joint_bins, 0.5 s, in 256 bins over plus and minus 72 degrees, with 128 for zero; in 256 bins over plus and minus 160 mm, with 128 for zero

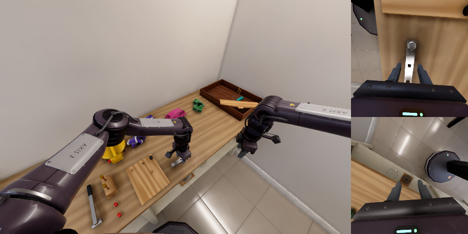R joints 108 51 -126 99 -66 7 58, 482 -293 172, -1 0 -100, -98 22 1, 44. L joints 78 3 -114 64 -63 -1 103, 493 -1 31, 0 0 -100, 77 64 0, 44. Torso joints 879. Base. Head 4 45. Camera 139 4 733, 71 5 -71, 7 -100 0

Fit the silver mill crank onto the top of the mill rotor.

128 128 128 128 128 128 128 103 125 126 127 123 130 128 126 102 128 128 128 128 128 128
